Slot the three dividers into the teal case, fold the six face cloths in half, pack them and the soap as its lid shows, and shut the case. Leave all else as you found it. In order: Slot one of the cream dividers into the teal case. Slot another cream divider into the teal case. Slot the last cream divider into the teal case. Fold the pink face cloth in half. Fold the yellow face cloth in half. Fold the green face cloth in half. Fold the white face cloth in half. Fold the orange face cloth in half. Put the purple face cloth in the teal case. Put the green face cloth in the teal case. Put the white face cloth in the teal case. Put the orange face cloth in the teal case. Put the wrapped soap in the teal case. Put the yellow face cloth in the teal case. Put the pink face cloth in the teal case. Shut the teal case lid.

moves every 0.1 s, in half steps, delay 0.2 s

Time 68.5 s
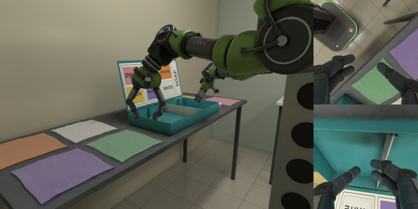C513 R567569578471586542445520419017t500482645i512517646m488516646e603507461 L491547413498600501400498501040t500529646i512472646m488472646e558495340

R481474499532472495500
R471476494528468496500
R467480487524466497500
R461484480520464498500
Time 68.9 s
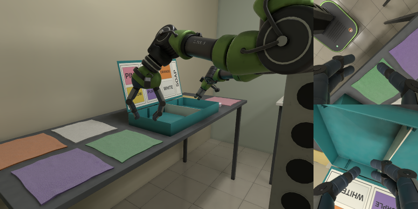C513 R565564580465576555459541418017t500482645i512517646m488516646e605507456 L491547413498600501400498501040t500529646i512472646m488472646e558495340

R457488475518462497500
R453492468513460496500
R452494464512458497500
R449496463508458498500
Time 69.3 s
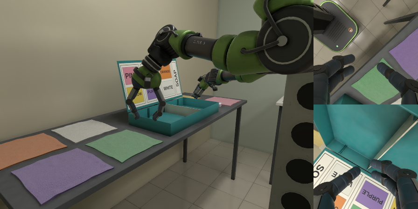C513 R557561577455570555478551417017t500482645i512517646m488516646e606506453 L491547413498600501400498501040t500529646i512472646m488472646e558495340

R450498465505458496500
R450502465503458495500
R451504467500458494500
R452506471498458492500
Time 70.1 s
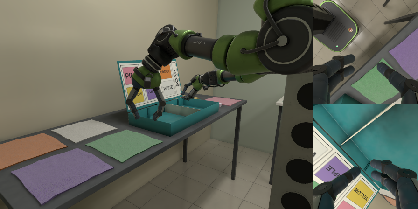C513 R539562565438573530524554419017t500482645i512517646m488516646e604507456 L491547413498600501400498501040t500529646i512472646m488472646e558495340

R473510493489464483500
R482508501486466481500
R486504508486466479500
R494500516484470475500
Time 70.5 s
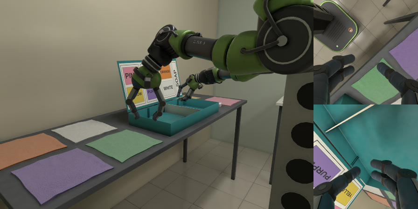C513 R535563563440579514544547423017t500482645i512517646m488516646e602507462 L491547413498600501400498501040t500529646i512472646m488472646e558495340

R500496521483472472500
R509490529483476470500
R514482533480478468500
R521472542482482466500
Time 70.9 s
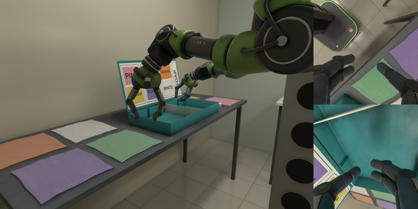C513 R533564565453588494565530431018t500482645i512517646m488516646e597506477 L491547413498600501400498501040t500529646i512472646m488472646e558495340

R524466545482486466500
R525464541485492469500
R520470532489496476500
R513480517
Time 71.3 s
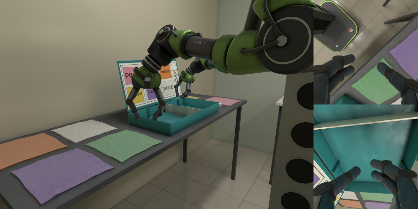C513 R537560572472594480576509436018t500482645i512517646m488516646e593503492 L491547413498600501400498501040t500529646i512472646m488472646e558495340

hold
R504494499499500498500
hold
hold
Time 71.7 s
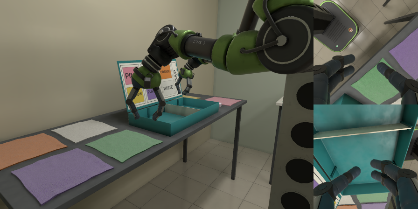C513 R539557575480595476577500437018t500482645i512517646m488516646e591502496 L491547413498600501400498501040t500529646i512472646m488472646e558495340

B500499500
R499500498 B501495500
B504487500
B506477499
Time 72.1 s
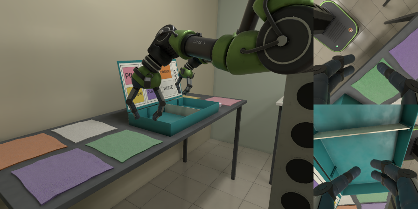C513 R539557575481595476577500437018t500482645i512517646m488516646e592501496 L491547413498600501400498501040t500529646i512472646m488472646e559495341

B509468499
B511459499
B513452499
B515446499
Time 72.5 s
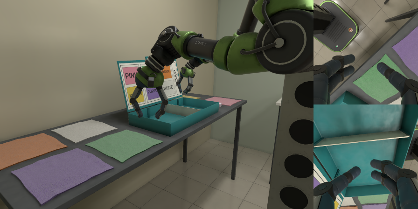C513 R544557585481595476577500437018t500482645i512517646m488516646e597501509 L496547423498600502400498501040t500529646i512472646m488472646e563495353

B516441499
B517438499
B517436498
B517436498
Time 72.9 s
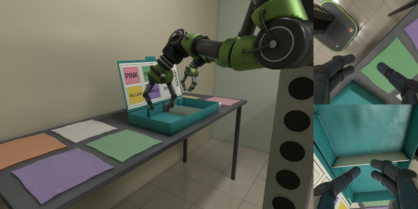C513 R554557608480595476577500436018t500482645i512517646m488516646e607501532 L505547446498600502400498501040t500529646i512472646m488472646e574495377

B517436499
B517439499
B516443499
B514449499
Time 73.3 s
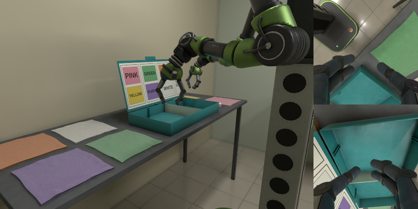C513 R566557635480595476577500436018t500482645i512517646m488516646e619501557 L517547473498600501400498502040t500529646i512472646m488472646e585495402

B512456499
B510463499
B508472499
B505481499
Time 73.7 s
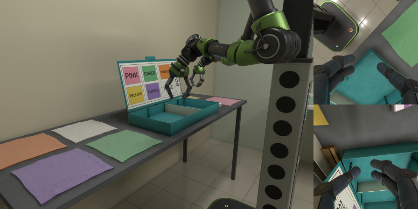C513 R575557653480595476577500436018t500482645i512517646m488516646e626502572 L525547492497600501400497502040t500529646i512472646m488472646e591495417

B502491500
B505497500
B515500500
B529501500
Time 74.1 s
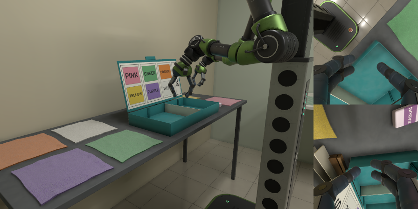C513 R579557662480595476576500436018t500482645i512517646m488516646e629502581 L529547500497600501400497502040t500529646i512472646m488472646e595495426

B540501500
B548500500
B552499500
B550500500
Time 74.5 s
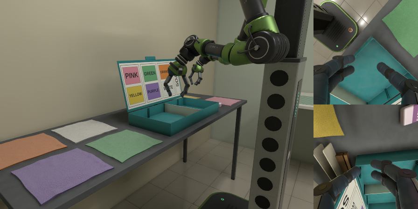C513 R569556668480595477576500436018t500482645i512517646m488516646e617501591 L519547507497600502400497502040t500529646i512472646m488472646e582496436

B544500500
B534500501
B522500501
R507494494
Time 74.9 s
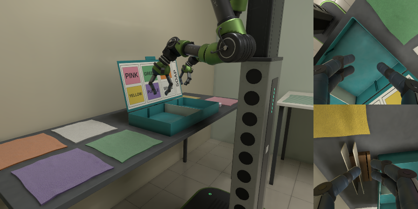C513 R552558683480595476576499436018t500482645i512517646m488516646e603502603 L502547522498600501400498502040t500529646i512472646m488472646e568495448

hold
hold
hold
hold
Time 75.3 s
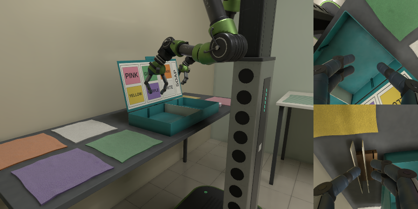C513 R550557684480595476577500436018t500482645i512517646m488516646e601502604 L500547522498600502400498502040t500529646i512472646m488472646e566495448

hold
hold
hold
hold
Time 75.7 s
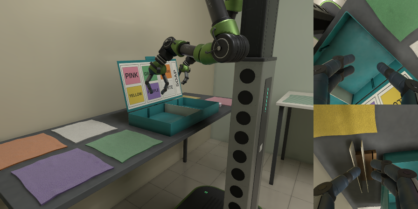C513 R550557684480595476577500436018t500482645i512517646m488516646e601501604 L500547523498600501400498502040t500529646i512472646m488472646e566495449

hold
hold
hold
R499502498
